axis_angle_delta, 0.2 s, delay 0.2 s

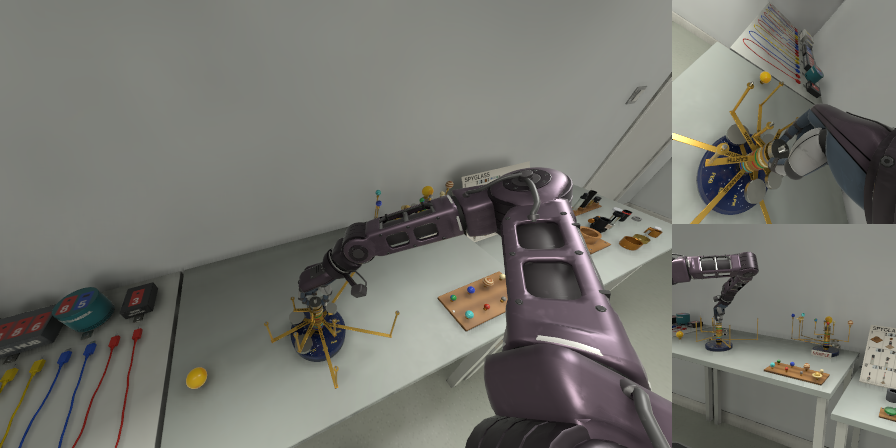R 431 -104 155, 0 -1 -100, 35 94 -1, 12, tips 12 22 104, 12 57 105, 5 37 58, -8 33 52, -17 33 47. Base. Camera 130 -34 637, 72 -29 -63, -38 -93 0

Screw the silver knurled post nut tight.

position: -0.1 0.0 0.0; rotation: 0.00 0.01 -1.00 32.7; gripper: 0.0; thumb: 0.2 1.3 -0.3; index: 0.2 -1.4 -0.4; middle: 0.0 0.0 -0.4; ring: 0.0 0.0 -0.3; little: 0.0 0.0 -0.2
base: 0.0 0.0 0.0
